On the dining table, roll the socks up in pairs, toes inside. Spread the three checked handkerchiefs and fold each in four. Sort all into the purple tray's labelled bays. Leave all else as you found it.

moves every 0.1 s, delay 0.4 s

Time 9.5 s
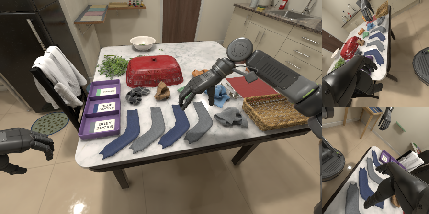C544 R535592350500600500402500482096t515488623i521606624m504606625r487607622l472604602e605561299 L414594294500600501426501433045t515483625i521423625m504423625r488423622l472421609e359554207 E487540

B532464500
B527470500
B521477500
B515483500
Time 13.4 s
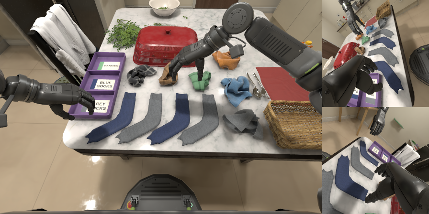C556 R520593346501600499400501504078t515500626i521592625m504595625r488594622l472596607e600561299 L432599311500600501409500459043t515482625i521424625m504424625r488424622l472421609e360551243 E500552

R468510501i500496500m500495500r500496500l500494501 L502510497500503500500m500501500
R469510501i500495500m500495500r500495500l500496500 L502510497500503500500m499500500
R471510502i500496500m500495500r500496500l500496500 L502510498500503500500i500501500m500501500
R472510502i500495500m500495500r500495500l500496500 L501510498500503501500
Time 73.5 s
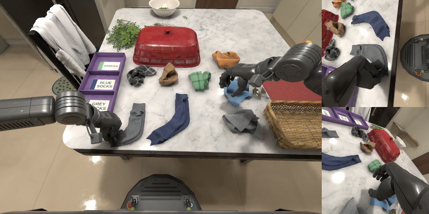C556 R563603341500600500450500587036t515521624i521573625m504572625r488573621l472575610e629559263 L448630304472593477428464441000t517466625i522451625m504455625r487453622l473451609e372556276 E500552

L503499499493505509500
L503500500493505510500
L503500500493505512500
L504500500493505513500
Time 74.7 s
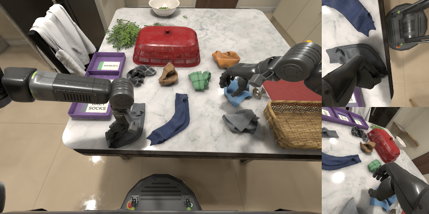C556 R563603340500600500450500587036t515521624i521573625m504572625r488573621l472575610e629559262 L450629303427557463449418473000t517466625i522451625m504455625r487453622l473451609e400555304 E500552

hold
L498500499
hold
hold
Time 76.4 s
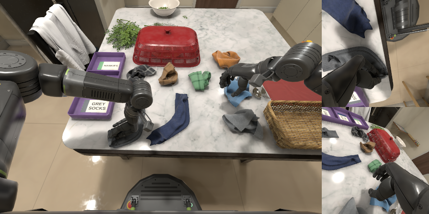C556 R563603340500600500450500587036t515521624i521573625m504572625r488573621l472575610e629559262 L452630304416539463464408485000t517466625i522451625m504455625r487453622l473451609e413557310 E500552

L499498499501500498500t499494499i500493501m500493501r500495500l500495500
L500497499501500498500t499502499i500491498m500490500r500492500l500492500
L500497500501500498500t500501500i500496499m500494500r500498500l501496500
L503496501502500497500t500506500i500496499m500490500r500494500l500494500
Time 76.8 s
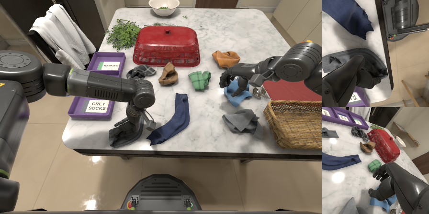C556 R563603340500600500450500587036t515521624i521573625m504572625r488573621l472575610e629559262 L453630305415538463465408485000t516464625i521448626m504451625r487449622l472448609e415557311 E500552

L506496502502500495500t500504500i500499500r500497500
L509495503502500494500i500499500m500493500r500497500l500497500
L510494504503500494500t500502500i500499501m500495501r500498500l500498500
L509493504503500494500
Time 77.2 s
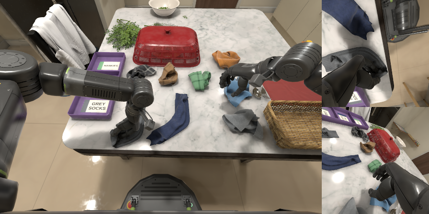C556 R563603340500600500450500587036t515521624i521573625m504572625r488573621l472575610e629559262 L454629305417542464462409483010t515465624i521440625m504440625r487441622l472439609e413556310 E500552

L507493503503500493500t500503500i500497500m500500501r500497500l500497500
L502491501504500490500i500498500m500503500
L499489499506500487500t500503500i500497500m500501500r500497500l500497500
L497488498507500485500
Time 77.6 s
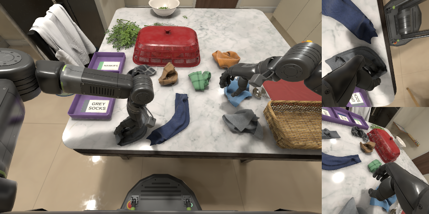C556 R563603340500600500450500587036t515521624i521573625m504572625r488573621l472575610e629559262 L458627307421550465454413480018t515468624i521438626m504433625r487437622l472436609e412555310 E500552

L496488498507500485500t500503500i500497500r500498500l500497500
L496488498507500484500m500498500r500498500
L496489498507500484500t500502500i500498500
L495491497506500484500t500503500i500497500m500497500r500497500l500497500e468497476
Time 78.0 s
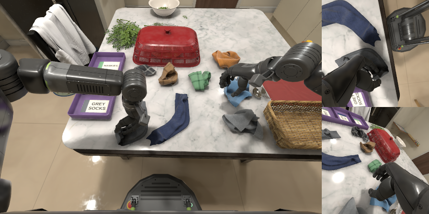C556 R563603340500600500450500587036t515521624i521573625m504572625r488573621l472575610e629559262 L459624307430565470440424474022t515471624i521435626m504434626r487434622l472432609e404553306 E500552

L495494497506500485500i500498500e469498475
L495495497506499485500t500503500i500497500m500498500r500497500l500497500
L494497496506499486500m500498500
L492498496506500486500t501502500i500498500m500498500r500498500l500498500
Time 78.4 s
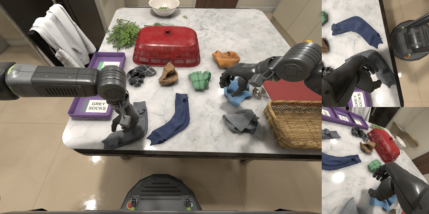C556 R563603340500600500450500587036t515521624i521573625m504572625r488573621l472575610e629559262 L459620307447582477425442468027t515474624i521432626m504432626r487432622l472430609e390552298 E500552

L491499496507500486500t501502500i500498500r500498500
L489499495506500486500t500503500i500498500m500498500r500498500l500498500
L489499495506500486500r500498500
L488499494506500486500t500503500i500498499m500498499r500498500l500497500
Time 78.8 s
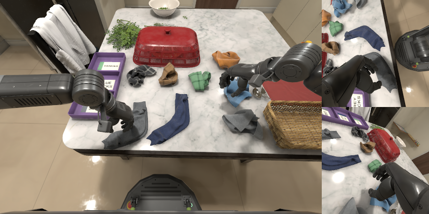C556 R563603340500600500450500587036t515521624i521573625m504572625r488573621l472575610e629559262 L458620307463591484416460464032t514477624i521429626m504429626r487429622l472427609e381552290 E500552

L488499495506500487500i500498499
L492499496504500492500t500501500i500499500
Lm500499500
L500500500500500499500
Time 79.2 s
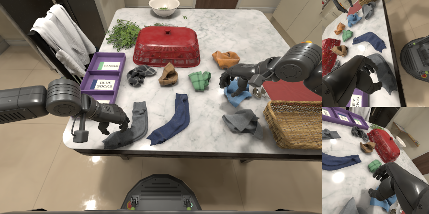C556 R563603341500600500450500587036t515521624i521573625m504572625r488573621l472575610e629559262 L454620305482598492410481461037t515479624i521427626m504427626r487426622l472425609e371554275 E500552

hold
L500499500
hold
hold
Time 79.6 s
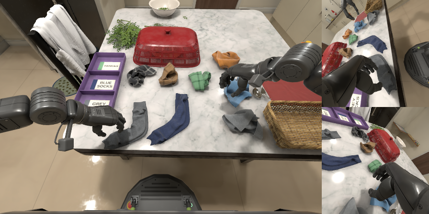C556 R563603341500600500450500587036t515521624i521573625m504572625r488573621l472575610e629559263 L452620305492600497409492460040t515481624i521426625m504426625r487425622l472423609e365554264 E500552

hold
L501499500
hold
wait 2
R481500498500502500500 L496499497l501501500
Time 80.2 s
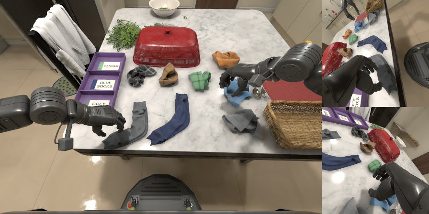C556 R563603341500600500450500587036t515521624i521573625m504572625r488573621l472575610e629559262 L452620305492600497409492460040t515481624i521426625m504426625r487425622l472423609e365554264 E500552

R461501497500504500500m500501500r500501500l500501500 L493499495
R451501497500505500500 L491500495
R452501497500506500500 L491501496t500499500
R454502497500506500500 L492501496500501500500m500501500
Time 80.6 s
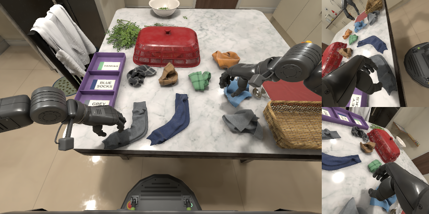C556 R561603340500600500451500587036t515521624i521573625m504572625r488573621l472575610e628560264 L452619304492600497409492460040t515481624i521426625m504426625r487425622l472423609e365554263 E500552

R456503497500506500500t500499500 L493501495
R458504497500505500500 L493501496
R459504497500505500500i500501500e470509531 L493501496m500499500r501501500
R460504497500505500500 L494502496t500495500i500503500m500501500
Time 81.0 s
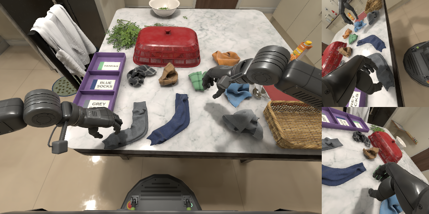C556 R544604339500600500457500590037t515521624i521573625m504573625r488574622l472575610e622564274 L449620303492600497409492460039t515480624i521426625m504426625r487425622l473424609e364554260 E500552

R461504497501505500500 L495502496500501501500t500500501i499500500m500499500
R462505497501505500500 L495502497t500501500i499500500m500501500
R463506497500506500500m500501500r500501500l500501500 L495502497t500501500l500501500
R465506498500506500500 L496502497i500501500
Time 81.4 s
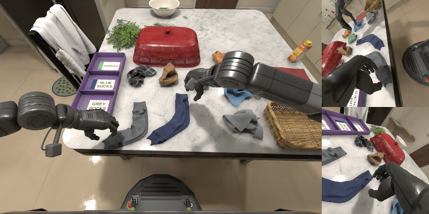C556 R526606338500600499464501593038t515520624i521573625m504573625r488574622l472575610e611570287 L446620301492600497408492461039t515480624i521426625m504426625r488426622l473424609e363553256 E500552

R467506498500505500500 L497503497i501500500m500499500
R468506498500505500500e466505515 L498503498500501500500i501501500m500500501
R468506498500505501500t500499500i500501500e466504513 L498503498
R470505498501505501500 L499503499m500501500
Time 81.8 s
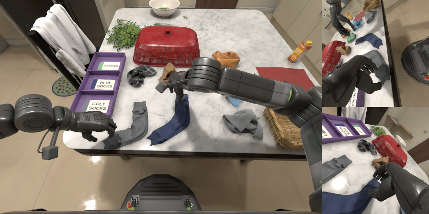C556 R510609338500600500472500596038t515520624i521573625m504574625r488574622l472576610e596574298 L444622300492600497408491462037t515479624i520427625m504427625r488426622l473424609e362553253 E500552

R471506498500505500500 L500503499
R472507498 L501504499
R471507499 L501505499
R471508498 L501508499
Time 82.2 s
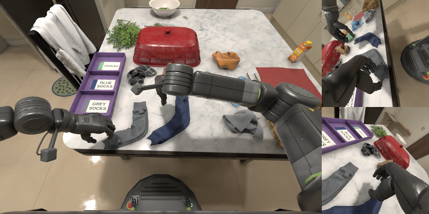C556 R495612337500600500480500598039t515520624i521574625m504574625r488574622l472576610e579577305 L443624299492600497408491463036t515479624i521428625m504427626r488426622l473425609e362553252 E500552

R471508498 L500509499
R473510498e474503502 L500510499500500501500
R477510499e477502501 L501510499
R483510500e483503500 L501509499
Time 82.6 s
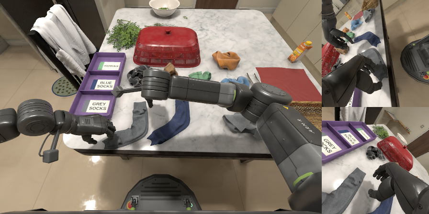C556 R483615337500600499482501598039t515520624i521574625m504574625r488574622l472576610e566580308 L443626299492600497408491463036t515479624i521428625m504427625r488426622l473425609e362554252 E500552

R489511499 L501506500
R494512498 L501505499
R498512499 L501504499
R500513500 L501503499
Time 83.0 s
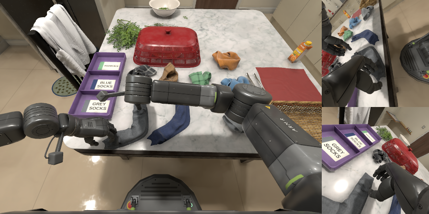C556 R473619337500600500482500598039t515520624i521574625m504574625r488574622l472576610e557581308 L443631299491600497408490463036t515479624i521428625m504427625r488426622l473425609e363555254 E500552

R500514499 L501502500
R500514499
R501513500 L501501499500500499500
R501509500
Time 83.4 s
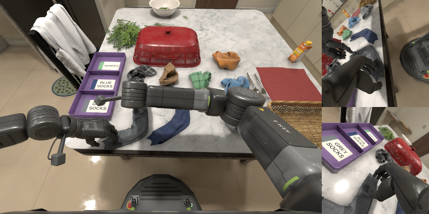C556 R471624336500600500482500598039t515520624i521574625m504574625r488574622l472576610e555583307 L443633299491600497408490463036t515479624i521428625m504427625r488426622l473425609e363555254 E500552

hold
R501499499 Li500499500
hold
hold
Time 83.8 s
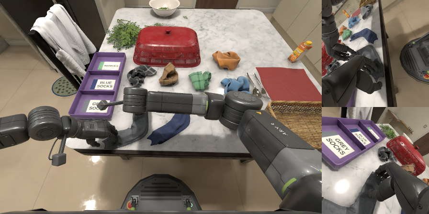C556 R471631337500600500482500598039t515520624i521574625m504574625r488574622l472576610e555587306 L443634299492600497408491463036t515479624i521428625m504428625r488426622l473425609e363556254 E500552

Li499498501
hold
R502498500
Lm500499501
L500500500
Li501498500
hold
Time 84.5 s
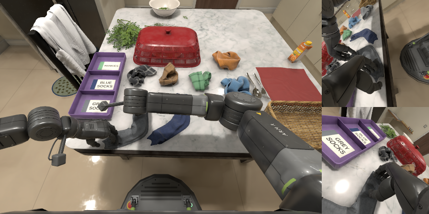C556 R471631336500600500482500598039t515520624i521574625m504574625r488574622l472576610e555587306 L443634299492600497408491463036t515479624i520428626m504428625r488426622l473425609e363556254 E500552

Lm501499500
Rr500498500l500498500 Li500499500
Rt501506499i500498500m500499500
Rt500502500i500499500l500500499
Rt500503500l500500499
Rt501510498i500495499m500497499 Lm499500500
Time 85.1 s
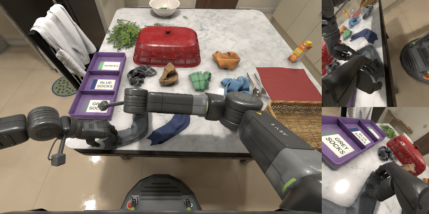C556 R471630337500600500482500598039t515520624i521574625m504574625r488574622l472576610e556587306 L443634299492600497408491463036t515479624i521427626m504427625r488426622l473425609e363556254 E500552

Rt500500501i500500501m500500501
Rt500506499i500497500m500498500r500497500l500497500
Rt499497501i500500501m500499500r500499500 Li500499500
Rt500502500i500498500r500498500
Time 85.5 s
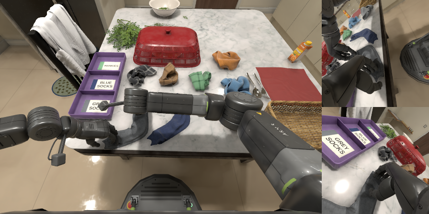C556 R471630337500600500482500598035t515523624i521573625m504573625r488573621l472575609e556587306 L443634299492600497408491463036t515479624i521427625m505427625r488426622l473425609e363556254 E500552

Rt501508498i500495499m500497499
Rt500500501i500496500m500496501r500497500l500497500
Rt500502499i500497499m500499500r500497500
Rt499495501i500500501r500499500
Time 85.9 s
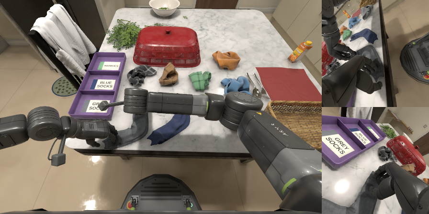C556 R471630337500600500482500598029t515527624i521571625m504571625r488571621l472572609e556587306 L443634299492600497408491463036t515479624i521427625m504427625r488426622l473425609e363556254 E500552

Rm500499500r500499500
Rr500497500l500498500
Rt500506499i500497499m500498500
Rt500501500i500497499m500499500r500499500
Rt500503500i500496500m500499500r500499500
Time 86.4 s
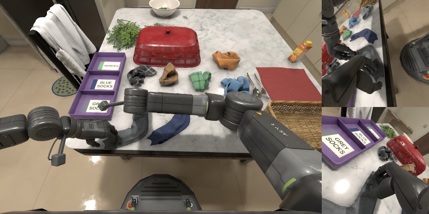C556 R471630337500600500482500598024t515529624i521567625m504569625r488568621l472569609e556587306 L443634299492600497408491463036t515479624i521427625m504427625r488426622l473425609e363556254 E500552

Rt501509497i499493498m500497499
Rt500499500i500501500m499500500
Rt500504499i500498499m500498499r500497500l500497500
Rt499495502i500502501m500500501r500499500l500499500 Lm501499501
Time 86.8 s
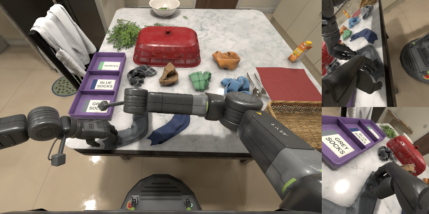C556 R471630337500600500482500598021t515530624i521564625m504567625r488565621l472567609e556587306 L443634299492600497408491463036t515479624i521427625m504427625r488426622l473425609e363556254 E500552

Rt500499501r500498500l500498500
Rt501510497i500495499m500497499
Rt500500501i500500501m500497500
Rt501506498i500497499m500498499
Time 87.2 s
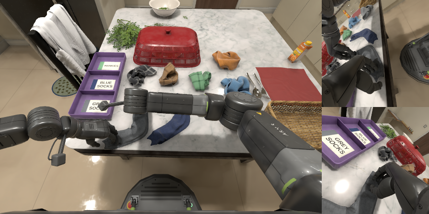C556 R471630337500600500482500598015t515533623i521561624m504565625r488563621l472566609e556587306 L443634299492600497408491463036t515479624i521427625m504427625r488426622l473425609e363556254 E500552

Rt499495502i500501501m500500501r500499500l501499500 Lm499499500
Rt500498500r500498500l501497500
Rt500506498i500496499m500498499
Rt500499501i500499500m500498500l500499500
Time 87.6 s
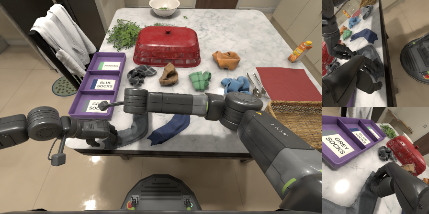C556 R471630337500600500482500598011t515536623i521560625m504563625r488562621l472565609e556587306 L443634299492600497408491463036t515479624i521427625m505427626r488426622l473425609e363556254 E500552

Rt500500501i500498500m500499500l500499500
Rt501507498i500495499m500498500
Rt500501500i500498500m500497500r500497500l500497500
Rt500502500i500499500m500499500r500494500l500495500
Rt500508498i500496499m500498499
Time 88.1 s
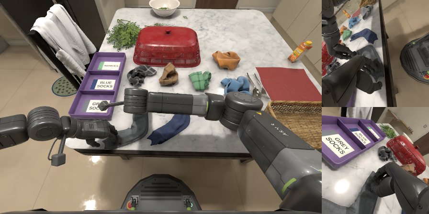C556 R471630337500600500482500598006t515538623i521557625m504561625r488560621l473562609e556587306 L443634299492600497408491463036t515479624i521427625m504427625r488426622l473425609e363556254 E500552

Rt502518493i499491496m500495498r500496500l500496500
Rt503524488i499487494m500493497
Rt503522489i499486494m500494498r500498500
Rl500499500
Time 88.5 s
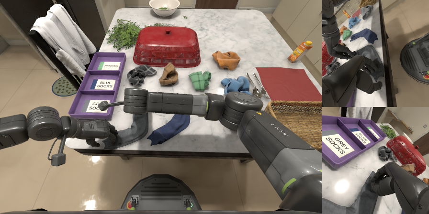C556 R471630337500600500482500598003t516539623i521555625m504559625r488557622l473559609e556587306 L443634299492600497408491463036t515479624i521427625m504427625r488426622l473425609e363556254 E500552

Rt504519490m501496499l500499500 Lm501500500
Rt504519490i499484493r500499500l500498500
Ri499483493m501495498r500499500
hold
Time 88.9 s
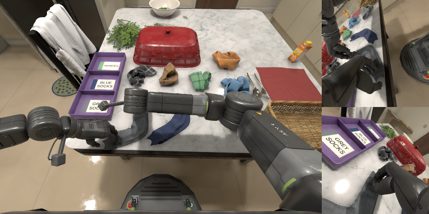C556 R471630337500600500482500598000t514548620i520555624m504554623r488553622l472555609e556587306 L443634299492600497408491463036t515479624i521427625m504427625r488426622l473425609e363556254 E500552

Rm500495498r500499500 Lm499500500
R500498499500501500500t505520490l500499500 L499500498
R499496498r500499500 L497500497
R498494498t505521489i503482493 L496500496500499501500
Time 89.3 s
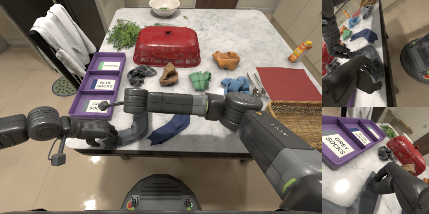C556 R471630337500600500482500598000t513549620i517556625m505554623r488552622l472553609e556587306 L443634299492600497408491463036t515479624i521427625m505427625r488426622l473425609e363556254 E500552

R498494498r500499500 L495500496i500501500
R498494499m500495498 L496500495500499501500
R498495499501500500500i502481492 L497500495
R499496499m500494498l500499500 L498500495500499501500
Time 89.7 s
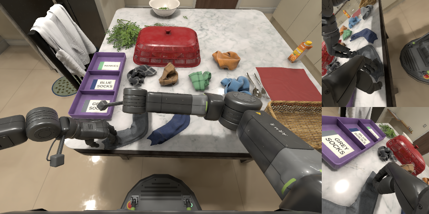C556 R471629336500600500483500599000t513549621i517556625m504554624r488551622l472552609e555586306 L441634298492600497408491462037t515479624i521427625m504427625r488426622l473425609e363555253 E500552

Rr500501500l500500501
Rt506521489l500501500
Rm501495497 L501499500500500500500m501500500
Rt505517491i503483493m501496498r500501500l500501500
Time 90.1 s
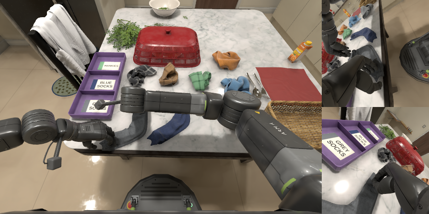C556 R470628336500600500483500599000t513549621i517555625m504553624r488550622l472552609e554586306 L440634297491600497408491461036t515479624i521427625m504427625r488426622l473425609e362555250 E500552

R501499500500501500500t503506497i503490497m500499500r500502500l500503500
R500499500499501500500t501488502i503503500m500506501r500508500l500506500
R500499500499502500500t500486503i501505501r500505500
Rt500486502i501508501m500507501r500507500l500507500
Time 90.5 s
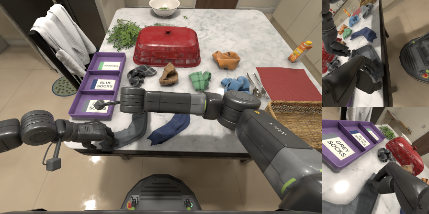C556 R470628336500600500483500599000t513549621i517555625m504553624r488551622l472553609e554586306 L440633297491600497409491461036t515479624i521427625m504427625r488426622l473425609e362555250 E500552

R501498500499501500500 Lm499500500
R501498500499501500500t500493500i500506499m500505500r500507500l500507500
R500498500499502500500t501497500i499503499m500503500r500504500l500504500
Rt501495501i499505500m500505500r500506500l500506500
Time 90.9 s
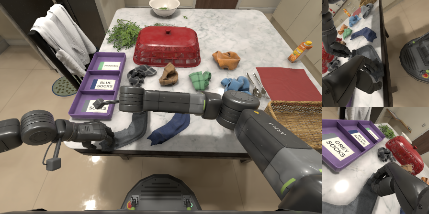C556 R470628336500600499485501599008t514536623i522559626m504559625r488558622l472560609e553586306 L440633297491600497409491461036t515479624i521428625m505427625r488426622l473425609e362555250 E500552

R500499500499501500500t501498501i500502500m500503500r500502500l500502500
R501499500499501500500t500494501i500505500m500506500r500506500l500506500 Li501501501
R501499500500502500500t500498500i500502499m500503500r500503500l500502500
R501499500500502500500t500495500i500504500m501505500r500505500l500505500
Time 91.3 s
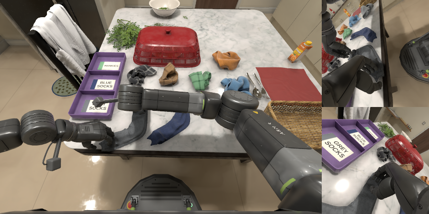C556 R470627336500600498487502599020t515529624i521565626m503564625r488565621l472566609e552586306 L440633297491600497409491461036t515479624i521428625m504428625r488426622l473425609e362555250 E500552

R500499500499501500500t500498500m501503500r500502500l500502500
R500499500499501500500t500495500i500505500m500505500r500505500l500505500 Li500499499
Rt500497500i500503500m500503500r500503500l500502500
R501499499500502500500t500495500i500504500m500504500r500505500l500505500 Li499499499
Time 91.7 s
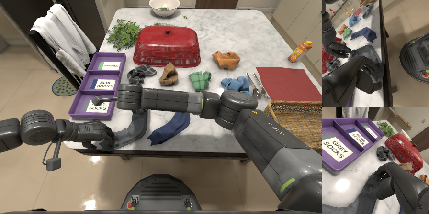C556 R470627336501600497490503599029t515525624i521569625m504569625r488570622l472571609e551586306 L440633297491600497409491461036t515479624i522428626m504428625r488426622l473425609e362555250 E500552

R501499499499502500500t500497500i500503500m500503500r500503500l501503500
R501499500t500495500i500505500m500504500r500504500l501506500
R501499500499501500500t500492500i500507500m500507500r500507500l500507500
Rl500506500 Lm501500500
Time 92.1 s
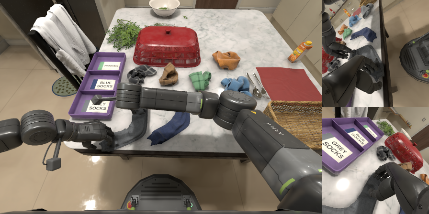C556 R469627336501600496491504600037t515521624i521573625m504574625r488574622l472575609e551586306 L440633297491600497409491461036t515479624i522428625m504428625r488426622l473425609e362555250 E500552

hold
R501500500
R501502500 Li500500501
R501505500
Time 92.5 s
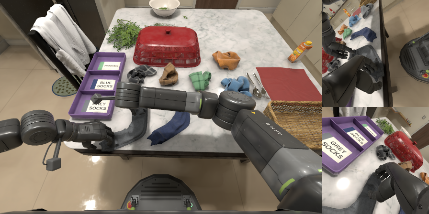C556 R469627336501600495493505600051t515514624i521580625m504580625r487581622l472583609e550586306 L440633297491600497409491461036t515479624i521428625m504428625r488426622l473425609e362555250 E500552

R501508499
R501510499
R501513500 Li500499500m499500500
R501511500
